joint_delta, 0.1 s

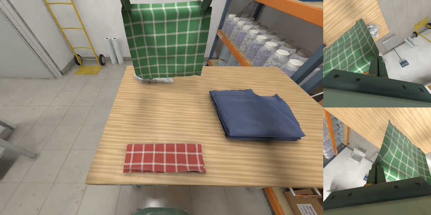R joints 126 21 -78 69 114 -113 36, 673 -136 1175, 56 1 -83, -62 67 -41, 2. L joints 127 17 -82 65 116 -111 36, 676 110 1174, 55 0 -84, 62 67 40, 2. Torso joints 222. Base. Head 0 50. Camera 195 0 1251, 64 0 -77, 0 -100 0

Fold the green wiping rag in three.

R500500499500500499500499 L500500499501499499501498 B500500500
